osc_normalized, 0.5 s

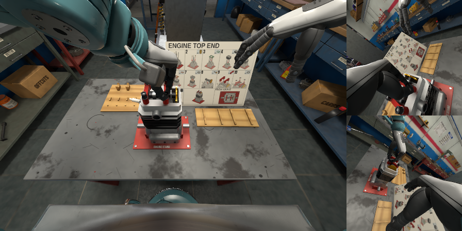R 431 -216 329, 0 0 -100, 50 87 0, 96, tips 16 -12 123, 21 105 124, 4 106 126. L 406 23 281, 1 0 -100, -85 53 -1, 4, tips 20 -34 124, 15 -60 126, 7 -45 62. Base. Head 0 55. Camera 181 0 494, 57 0 -82, 0 -100 0

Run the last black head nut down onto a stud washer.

[0.000, 0.000, 0.000, 0.000, 0.000, 0.000, -0.99, 0.000, 0.000, 0.000, 0.000, 0.000, 0.000, 0.000, 0.000, 0.000, 0.000, 0.000, 0.000, 0.000, 0.000, 0.000, 0.74, -0.017, 0.040, 0.001, -0.007, -0.045, -0.004, 0.000, 0.006, 0.039, 0.000, 0.000, 0.000, 0.000, 0.000]
